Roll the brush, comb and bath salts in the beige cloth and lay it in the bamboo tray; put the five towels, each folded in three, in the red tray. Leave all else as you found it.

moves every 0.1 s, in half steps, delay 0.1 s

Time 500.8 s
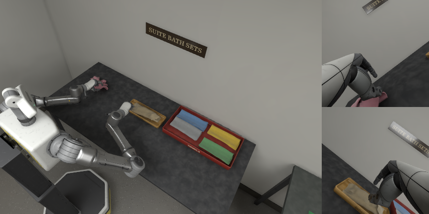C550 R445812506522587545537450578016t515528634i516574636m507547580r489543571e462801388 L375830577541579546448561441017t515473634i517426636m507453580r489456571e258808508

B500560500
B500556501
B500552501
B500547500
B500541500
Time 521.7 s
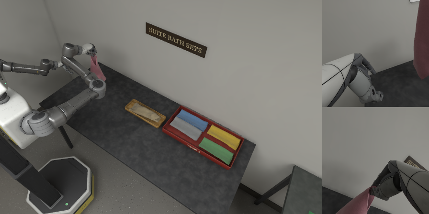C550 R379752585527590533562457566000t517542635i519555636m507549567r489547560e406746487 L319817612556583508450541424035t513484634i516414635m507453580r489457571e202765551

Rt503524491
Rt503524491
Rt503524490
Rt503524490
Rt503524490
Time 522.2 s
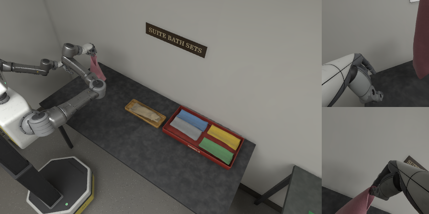C550 R379752585527590533562457566000t517542635i519555636m507549567r489547560e406746487 L319817612556583508450541424035t513484634i516414635m507453580r489457571e202765551

Rt503524491
Rt503524491
Rt503524491
Rt503524491
Rt503524491
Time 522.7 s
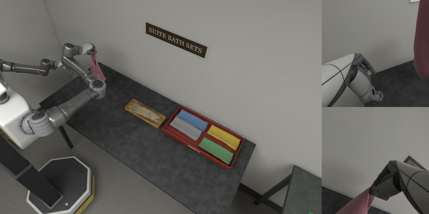C550 R379752585527590533562457566000t517542635i519555636m507549567r489547560e406746487 L319817612556583508450541424035t513484634i516414635m507453580r489457571e202765551

Rt503524490
Rt503524490
Rt503524490
Rt503524491
Rt503524491
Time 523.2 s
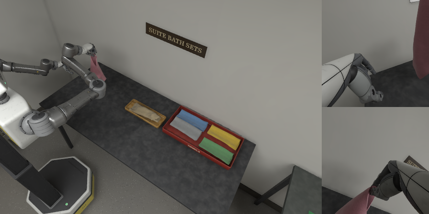C550 R379752585527590533562457566000t517542635i519555636m507549567r489547560e406746487 L319817612556583508450541424035t513484634i516414635m507453580r489457571e202765551

Rt503524491
Rt503524491
Rt503524491
Rt503524490
Rt503524490
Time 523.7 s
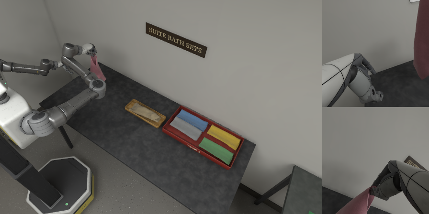C550 R379752585527590533562457566000t517542635i519555636m507549567r489547560e406746487 L319817612556583508450541424035t513484634i516414635m507453580r489457571e202765551

Rt503524490
Rt503524491
Rt503524491
Rt503524491
Rt503524491
Rt503524491
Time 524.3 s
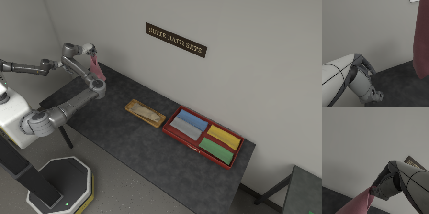C550 R379752585527590533562457566000t517542635i519555636m507549567r489547560e406746487 L319817612556583508450541424035t513484634i516414635m507453580r489457571e202765551

Rt503524490
Rt503524490
Rt503524490
Rt503524491
Rt503524491
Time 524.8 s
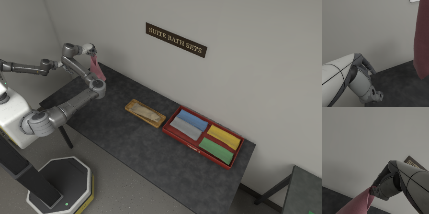C550 R379752585527590533562457566000t517542635i519555636m507549567r489547560e406746487 L319817612556583508450541424035t513484634i516414635m507453580r489457571e202765551

Rt503524491
Rt503524491
Rt503524491
Rt503524490
R500496497499500501500t503524490
R501496496497500500500t503524490
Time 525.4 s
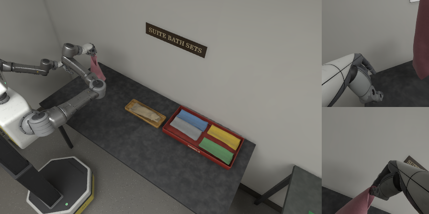C550 R379752585527590533562458566000t517542635i519555636m507549567r489547560e406746487 L319817612556583508450541424035t513484634i516414635m507453580r489457571e202765551

R501498496496500499500t503524491
R503498497496500499500t503524491
R503498497493500499500t503524491
R504496496490498499500t503524491
R506496497489498497500t503524491
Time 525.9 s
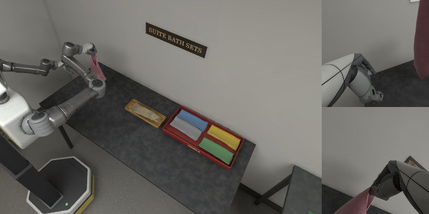C550 R380752585527592530562460568000t517542635i519555636m507549567r489547560e405745487 L319817612556583508450541424035t513484634i516414635m507453580r489457571e202765551

R506496497486500497500t503524490
R506496497484500496500t503524490
R506496497484498496500t503524490
R506496497484498496500t503524491
R508496497484498496500t503524491
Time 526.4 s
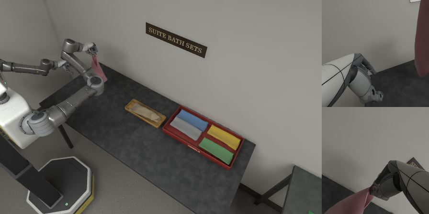C550 R381752584530594517560468574000t517542635i519555636m507549567r489547560e402740489 L319817612556583508450541424035t513484634i516414635m507453580r489457571e202765551

R508496497483498498500t503524491
R507496498483498498500t503524491
R506496497484498496500t503524491e483476512 Le504504501
R506498497484498496500t503524490
R506496497484500496500t503524490
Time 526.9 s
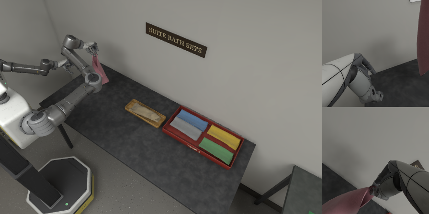C550 R383752584533594504558477578000t517542635i519555636m507549567r489547560e400736491 L319817612556583508450541424035t513484634i516414635m507453580r489457571e202765551

R506496497484500496500t503524490
R506498497484498496500t503524491
R508498497483498495500t503524491
R508496497483498495500t503524491
R506498497484498496500t503524491
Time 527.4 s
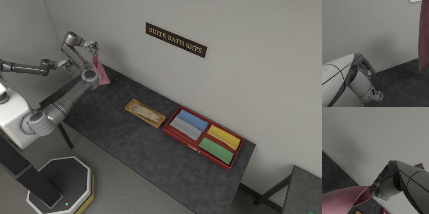C550 R385752584536593490556487582000t517542635i519555636m507549567r489547560e396732493 L319817612556583508450541424035t513484634i516414635m507453580r489457571e202765551

R506496497487500499500t503524490
R504496496489500497500t503524490
R503498497491498497500t503524490
R503498497493498499500t503524491
R503498497493500499500t503524491
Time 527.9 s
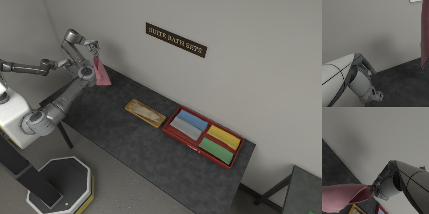C550 R386752584539590479555495583000t517542635i519555636m507549567r489547560e391729495 L319817612556583508450541424035t513484634i516414635m507453580r489457571e202765551

Rt503524491
R501498496497500500500t503524491
Rt503524490
Rt503523490
Rt503523490
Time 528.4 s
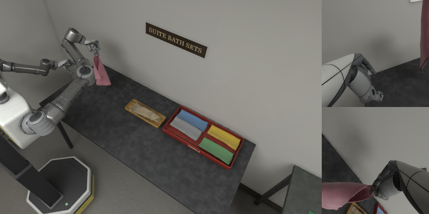C550 R387751584539589476555498583000t517542635i519555636m507549567r489547560e390728496 L319817612556583508450541424035t513484634i516414635m507453580r489457571e202765551

Rt503524491
Rt503524491
Rt503524491
Rt503524491
Rt503524491
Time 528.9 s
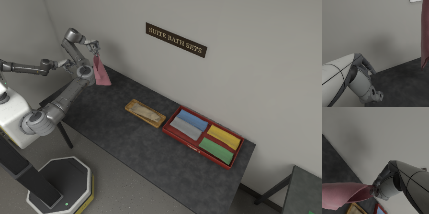C550 R387751584539589476555498583000t517542635i519555636m507549567r489547560e390728496 L319817612556583508450541424035t513484634i516414635m507453580r489457571e202765551

Rt503524491
Rt503524491
Rt503524491
Rt503523490
Rt503523490
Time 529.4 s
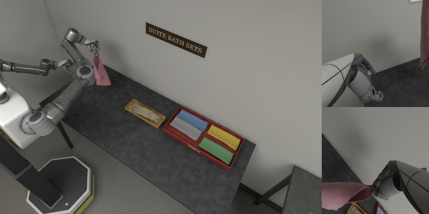C550 R387752584539589476555498583000t517542635i519555636m507549567r489547560e390728496 L319817612556583508450541424035t513484634i516414635m507453580r489457571e202765551

Rt503523490
Rt503524491
Rt503524491
Rt503524491
Rt503524491
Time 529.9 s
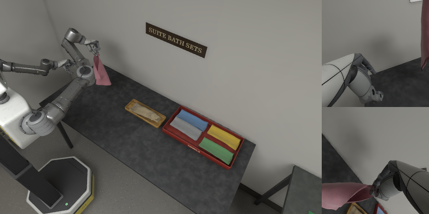C550 R387752584539589476555498583000t517542635i519555636m507549567r489547560e390728496 L319817612556583508450541424035t513484634i516414635m507453580r489457571e202765551

Rt503524491
Rt503524491
Rt503524491
Rt503524491
Rt503524491
Rt503523490
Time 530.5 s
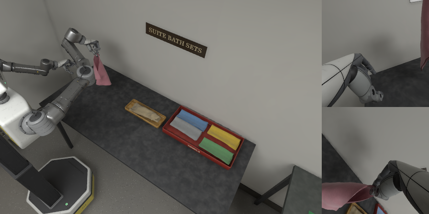C550 R387752584539589476555498583000t517542635i519555636m507549567r489547560e390728496 L319817612556583508450541424035t513484634i516414635m507453580r489457571e202765551

Rt503523490
Rt503523490
Rt503524491
Rt503524491
Rt503524491
Rt503524491
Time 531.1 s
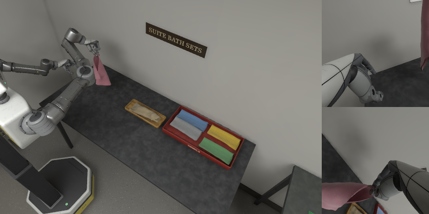C550 R387752584539589476555498583000t517542635i519555636m507549567r489547560e390728496 L319817612556583508450541424035t513484634i516414635m507453580r489457571e202765551

Rt503524491
Rt503524491
Rt503524491
Rt503524491
Rt503523491
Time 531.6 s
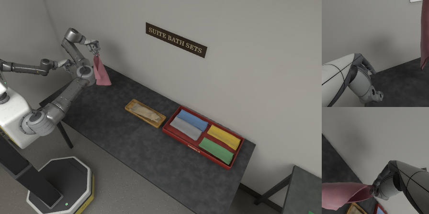C550 R387752584539589476555498583000t517542635i519555636m507549567r489547560e390728496 L319817612556583508450541424035t513484634i516414635m507453580r489457571e202765551

Rt503523490
Rt503523490
Rt503523491
Rt503524491
Rt503524491
Rt503524491
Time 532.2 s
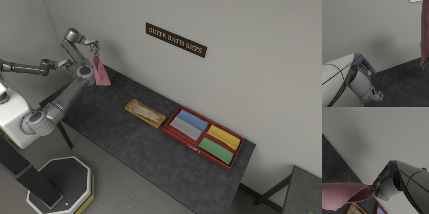C550 R387752584539589476555498583000t517542635i519555636m507549567r489547560e390728496 L319817612556583508450541424035t513484634i516414635m507453580r489457571e202765551

Rt503524491
Rt503524491
Rt503524491
Rt503524491
Rt503523491
Rt503523490
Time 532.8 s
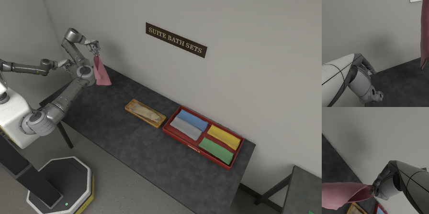C550 R387752584539589476555498583000t517542635i519555636m507549567r489547560e390728496 L319817612556583508450541424035t513484634i516414635m507453580r489457571e202765551

Rt503523490 Lt500499500i500501500
Rt503523491 Lt501495500i500504500
R500498494499498499500t503524491
R500498494499496499500t503524491 Lt501489499i501510499m500500497r500500498
R501498493500494500500t503524491 Lt500499500i500502500m500500499r500500501
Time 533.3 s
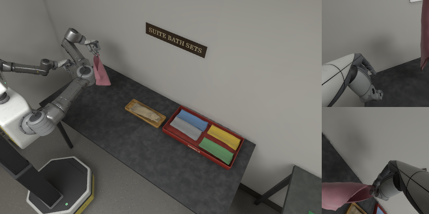C550 R387752584540588475554499584000t517542635i519555636m507549567r489547560e390728496 L319817612556583508450541424029t514480634i516418635m507453580r489457571e202765551

R501498493501494501500t503524491 Lt500497499i501505499r500500501
R501498493500492500500t503524491 Lt499504500i499497500m500500502r500500501
R500498492500490500500t503524491 Li500498500
R498498490500488500500t503524491
R498496490500486500500t503524490
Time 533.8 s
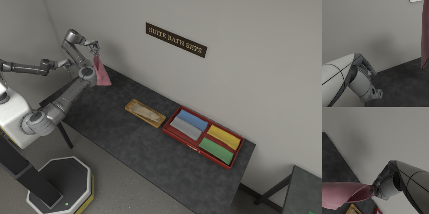C550 R387752583542588479548498588000t517542635i519555636m507549567r489547560e393728494 L319817612556583508450541424027t514479634i516419635m507453580r489457572e202765551

R500496489500484500500t503524490
R500498489501482501500t503524490
R500498489501480501500t503524491
R500498489500478500500t503524491e525500485
R500498489499476501500t503524491
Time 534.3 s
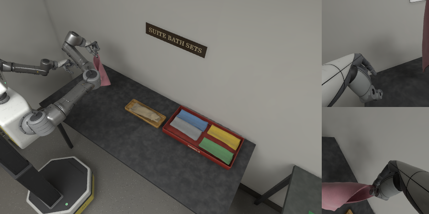C550 R386751581545588486533498594000t517542635i519555636m507549567r489547560e399730491 L319817612556583508450541424027t514480634i517419635m507453580r489457571e202765551

R500498486499476501500t503524490
R501498484500474500500t503524490
R500498486501472501500t503524490
R500498486500470503500t503524491
R501498484499470501500t503524491
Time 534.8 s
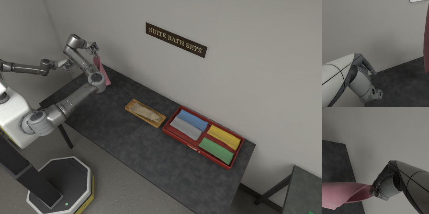C550 R386752579547588497510498599000t517541635i519555636m507549567r489547560e408731485 L319817612556583508450541424027t514480634i517419635m507453580r489457571e202765551

R501496484500470500500t503524491 L503496497497500500500
R501498484500468500500t503524490 L504496496
R500500483501466501500t503524490 L507496496499500499500
R500498483501466501500t503524490 L508494494497500497500
R501498482499464501500t503524490 L511492494494502497500
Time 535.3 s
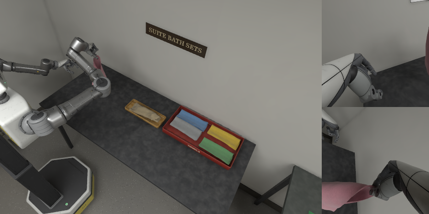C550 R386752576546588513477498597000t517541635i519555636m507549567r489547560e418734477 L320817612557582506450540423027t514480634i517419635m507453580r489457571e203765551

R501496484499464501500t503525490 L513490493494502497500
R502498483500464500500t503525490e528504471 L515490493493502496500
R501498482501462501500t503525490 L517492491493502496500
R501496482500462503500t503525490 L520490491491502495500
R502498483499462501500t503525490 L522488491490504493500
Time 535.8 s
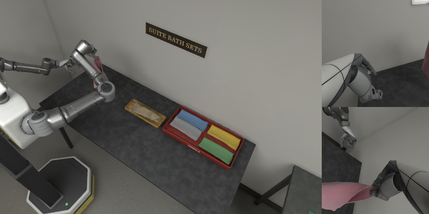C550 R386751573539588527446498584000t517541635i519554635m507549567r489547560e425736469 L324815610560580499450536421027t514480634i517419635m507453580r489457571e205764553

R502500483499462501500t503525490 L524488490489504495500
R504498484500462500500t503525490 L525488488489504495500
R502498483501462501500t503525490 L528488488487504493500
R502496483500462503500t503525490 L528486488487504493500
R502498483499462501500t503525490 L529486487486504492500
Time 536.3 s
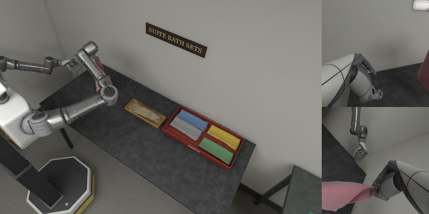C550 R386752571529588538423498563000t517541635i519554635m507549567r489547560e429736465 L331813608564576489449531420027t514480634i517419635m507453580r489457571e209763555

R504498484500462500500t503525490 L531486488486504492500
R504498484500462500500t503525490 L532488487486504492500
R504498484499462501500t503525490 L532486487486504492500
R501498484499464501500t503525490 L534484485486504492500
R500498486500464500500t503525490 L535484486486504492500
